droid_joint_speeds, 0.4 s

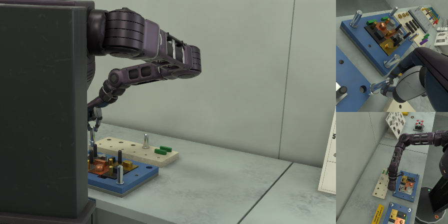R joints 72 29 -99 93 83 -37 -18, 467 30 935, 1 0 -100, 19 98 0, 4, tips 13 27 105, 13 50 106, 5 37 54, -8 36 48, -18 34 43. Torso joints 778. Base. Camera -949 -392 1371, 96 11 -25, 13 -99 3

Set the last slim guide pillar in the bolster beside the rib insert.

[-0.05, -0.02, -0.02, 0.00, -0.02, 0.02, -0.08, 1.00, 0.000, 0.000, 0.000, 0.000, 0.000, 0.000, 0.000, 0.003, -0.003, 0.000, 0.000, 0.000, -0.001, 0.003, -0.002, 0.000, 0.000, 0.000, 0.000]
